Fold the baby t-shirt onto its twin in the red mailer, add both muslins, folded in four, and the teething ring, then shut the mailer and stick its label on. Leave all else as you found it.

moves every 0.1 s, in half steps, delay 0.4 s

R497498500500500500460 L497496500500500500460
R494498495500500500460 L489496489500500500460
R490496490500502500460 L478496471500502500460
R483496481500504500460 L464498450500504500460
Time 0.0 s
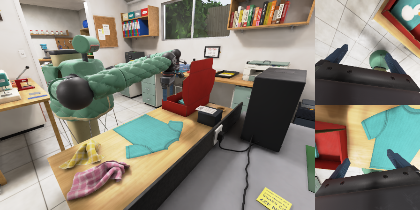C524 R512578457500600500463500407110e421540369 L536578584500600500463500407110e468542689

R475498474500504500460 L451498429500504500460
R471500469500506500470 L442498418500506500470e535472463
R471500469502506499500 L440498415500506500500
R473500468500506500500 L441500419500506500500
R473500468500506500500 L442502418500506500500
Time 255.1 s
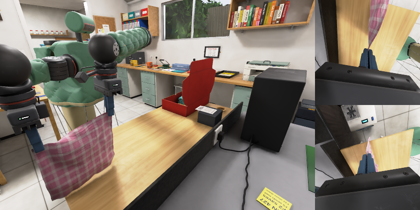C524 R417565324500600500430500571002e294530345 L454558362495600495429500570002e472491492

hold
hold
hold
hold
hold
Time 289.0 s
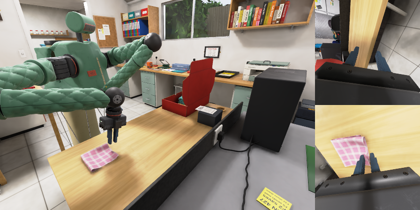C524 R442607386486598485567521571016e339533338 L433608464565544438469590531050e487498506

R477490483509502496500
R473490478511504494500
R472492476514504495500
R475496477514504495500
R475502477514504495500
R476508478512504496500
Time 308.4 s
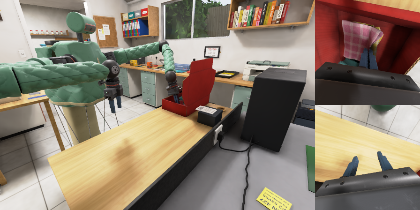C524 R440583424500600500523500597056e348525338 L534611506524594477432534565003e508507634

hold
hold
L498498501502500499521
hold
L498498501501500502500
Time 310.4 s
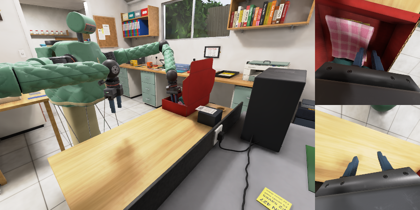C524 R440583425500600500523500597056e348525338 L528611511512599489429517568024e508506633

L497486502
L497472502501500504500
L498456504502500506500
L498446507502500509500e496480501
L497440510501500512500
L497440512500500513500
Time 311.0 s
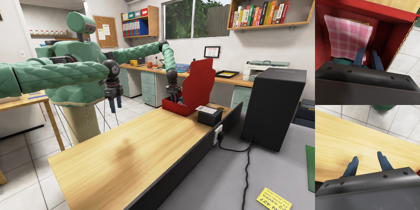C524 R440583425500600500523500597056e348525338 L528610512511599490428515568024e507506633

L500442520497502515500
L503440528495502516500
L505440536493500518500e484502535
L505446539495500516500e484502535
L505456536495500514500e486504528
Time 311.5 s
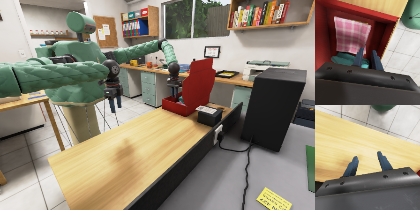C524 R440583425500600500523500597056e348525338 L527597513503600491427508568024e505501637

L503468528496500511500e492506519
L502482516
hold
hold
hold
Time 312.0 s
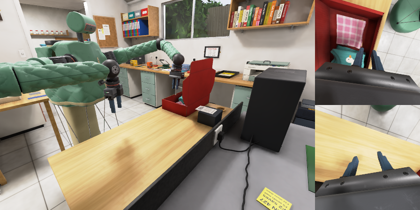C524 R440583425500600500523500597056e348525338 L529583522488598486427501569024e500501648

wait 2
L497496502
L496496501
hold
L498496501
hold
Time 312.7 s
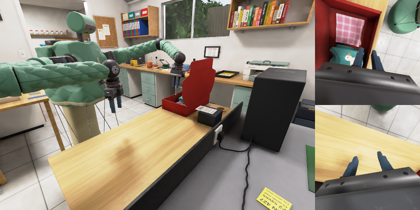C524 R440583425500600500523500597056e348525338 L529581523486598485427500569024e499501650

hold
B500501499
B501506498
B501513496
B502520493
R500496507498498501500 B502526491
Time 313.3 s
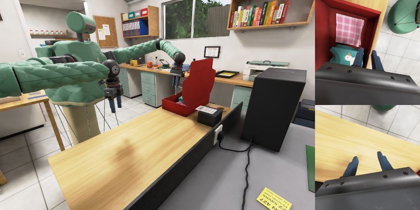C524 R440583425500600500523500597056e348525338 L529581523486598485427500569024e499501650

B503532489
B504538487
B505545485
B505550483
B505553481
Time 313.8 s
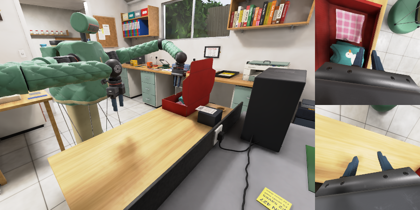C524 R442583431500600500525500597056e349525345 L533581528486598486429500570024e504501654

B506558480
B507563479
B507566478
B507566477
B507569476
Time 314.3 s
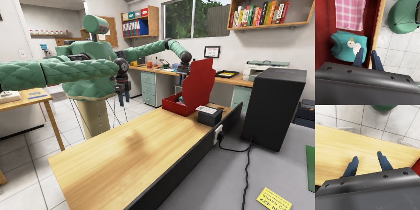C524 R447583447500600500531500595056e349525366 L544581538485598486433500574024e522501666

B508571475
B507569476
B507569477
B508570476
B508567477
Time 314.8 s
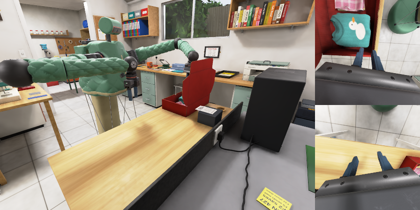C524 R457583470500600500539500592056e352525397 L561581552484598488440500580024e549501681

B507564478
B506561479
B506559480
B505554481
B505550483
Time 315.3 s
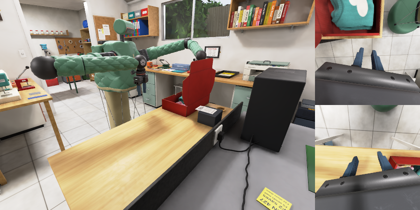C524 R469583492500600500546500589056e357525428 L580581565482598489447500585024e579501694

B505544485
B504538487
B503532489
B502526491
B502518493
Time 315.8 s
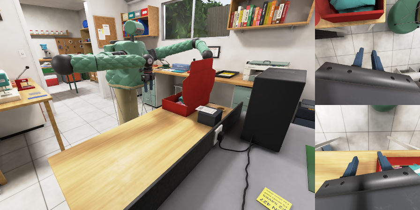C524 R479583509500600500552500585056e364525454 L595581574482598490453500588024e604501703

B501512496
hold
hold
hold
hold
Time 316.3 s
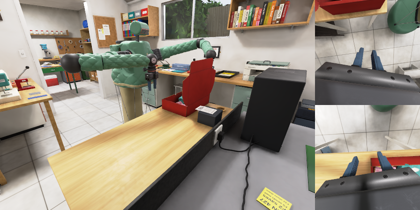C524 R485583517500600500555500583056e368525467 L603581578481598491456500590024e618501707

hold
hold
L514500492497498502540
L530502477494494505540
L548506461489492509540
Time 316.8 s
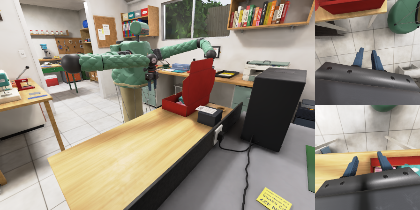C524 R485583517500600500555500583056e369525468 L603581578482598491456500590024e619501707

L559510452486490511540e510528470
L564512446483488513540e510530467
L561512445481488512524e510532464
L560512447483488511500e511538461
L555514450486488511500e510538460
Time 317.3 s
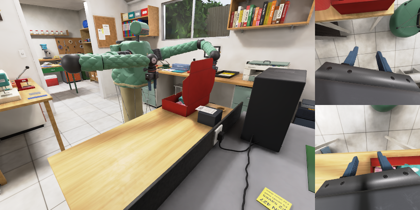C524 R485583517500600500555500583056e369525468 L610582572478596485452503588064e620504706

L551518441487488513500e510542444
L545520433490488513500e509538430
L536522425494488512500e507536417
L528524418494488512500e505540405
L517526414494490512500e501542406
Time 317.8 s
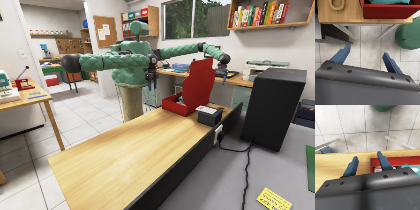C524 R485583517500600500555500583056e369525468 L626586557469590469442508581096e622511699

L508524418494490512500e499546410
L498522426494490512500e496544420
L491522436494492509500e494536426
L485522441496494505500
L479520443498496504500
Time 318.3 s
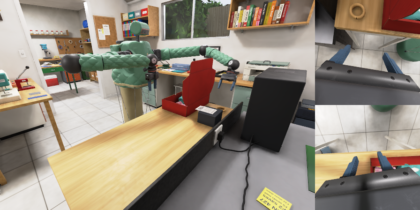C524 R485583517500600500555500583056e369525468 L634593536462584461434505575096e623520681

L476516445500496503500
L473520445500496503500e487522430
L467516444500496503500
L466516448
L467514460498498501500
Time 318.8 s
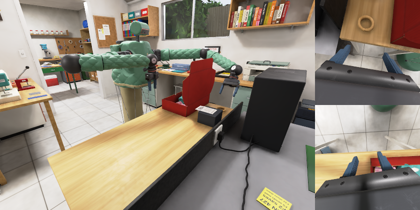C524 R485583517500600500555500583056e369525468 L631599519458580457430502571096e622527665

L474508472498498501500e490518457
L487502487498498501500
hold
hold
hold
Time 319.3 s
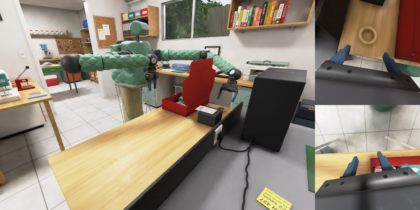C524 R485583517500600500555500583056e369525468 L623604506458579456428500569096e619531652

hold
hold
hold
L501496504
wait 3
L492502493
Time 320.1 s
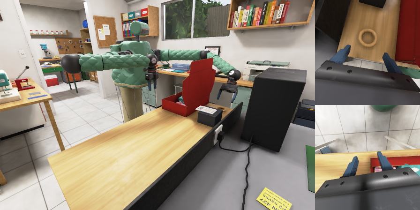C524 R485583517500600500555500583056e369525468 L622605505458579455428500569096e619531651

L484508482502500499500
L474516472503500498500
L471518469505500496500e482506443
L469520469506500495500
L474518472504500495500
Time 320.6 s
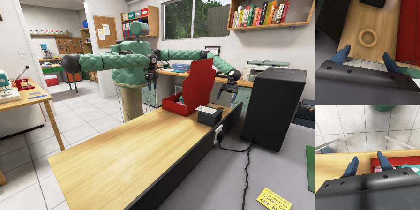C524 R485583517500600500555500583056e369525468 L621605504458579455428500569096e619531650

L477522477504500495500
L481522482
L483518485503500498500
L488518491
L494510495500500497500
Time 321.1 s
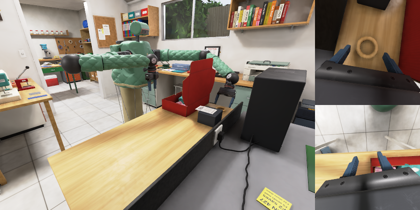C524 R485583517500600500555500583056e369525468 L614611495461582459428500569096e615531640

L497506500
hold
hold
hold
L500496503500500500496
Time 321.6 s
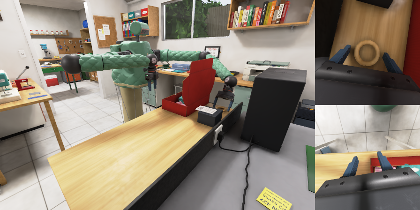C524 R485583517500600500555500583056e369525468 L611616492462584460428500569096e613533635

hold
hold
L500496503500500500496
hold
L500498503500500500496
hold
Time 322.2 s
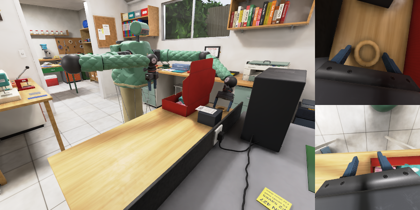C524 R485583517500600500555500583056e369525468 L611617492462584461428500569092e613533635

L500496503500500500496
hold
L500496503500500500496
hold
L500498503500500500496
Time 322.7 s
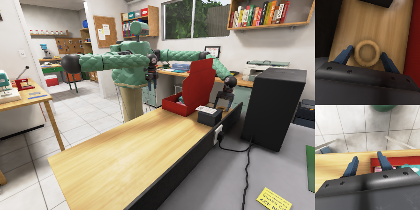C524 R485583517500600500555500583056e369525468 L611617492462584461428500569080e613533635

hold
L500498503500500500496
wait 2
L500490503
L502484506e494500489
L506472511e496492495
L512464516e500496500
L516460521498500501500e502496506
